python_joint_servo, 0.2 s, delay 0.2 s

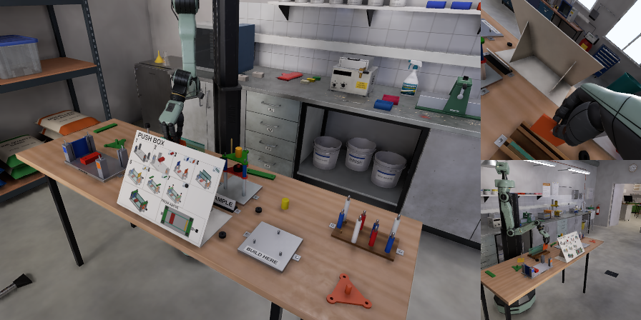R joints -78 -1 118 -15 -89 28, 205 436 153, -7 -6 -100, 68 73 -9, 0, tips 20 47 148, 31 65 150, 8 66 150, -13 50 68. Torso joints 822. Base. Camera 260 1666 734, -24 -84 -49, -96 26 2
arm.servo_j([-1.365, -0.010, 2.059, -0.269, -1.560, 0.485])
arm.gripper.move(0.000)
arm.move_thumb(0.020, 0.047, 0.148)
arm.move_index(0.031, 0.065, 0.150)
arm.move_middle(0.008, 0.066, 0.150)
arm.move_ring(-0.013, 0.050, 0.068)
torso.move(0.822)
base.move(0.000, 0.000, 0.000)

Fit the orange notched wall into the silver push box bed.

arm.servo_j([-1.127, 0.028, 2.069, 0.008, -1.521, 0.028])
arm.move_thumb(0.021, 0.058, 0.145)
arm.move_index(0.030, 0.061, 0.148)
arm.move_middle(0.007, 0.061, 0.148)
arm.move_ring(-0.013, 0.051, 0.068)
